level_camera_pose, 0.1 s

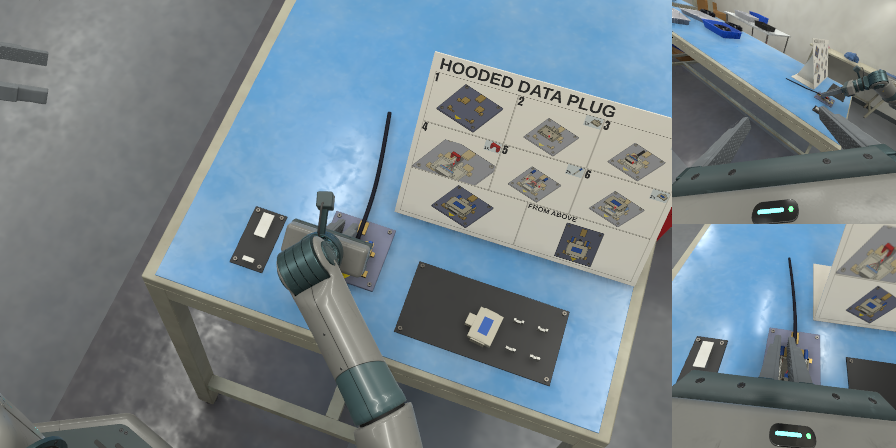R 24 1320 675, 23 76 61, 94 0 -35, 12. L -477 1165 876, 92 38 8, 25 -43 -87, 128. Base. Camera 2102, 0 89 46, 100 -1 0
R506830419523576561594500465012 L381791469592538508525457413128 B500500500

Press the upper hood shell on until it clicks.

R509825417514578561597499478012
